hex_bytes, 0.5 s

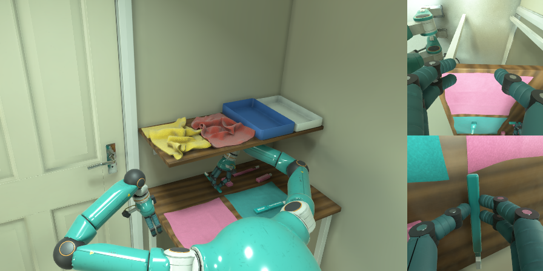R 103 1025 1486, -34 93 -15, -84 -38 -38, 10, tips 0 -14 145, 12 12 147, -12 12 146. L -154 946 1092, 22 97 14, -47 -2 88, 49, tips 0 34 145, 12 -32 147, -12 -32 147. Base. Camera 1069, 2 46 89, 100 -4 0

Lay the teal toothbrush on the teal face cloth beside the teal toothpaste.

8387FD7D07447F1860FFF8008008008008008008008008008008008008008008009B4800800800800800800800800800800800800
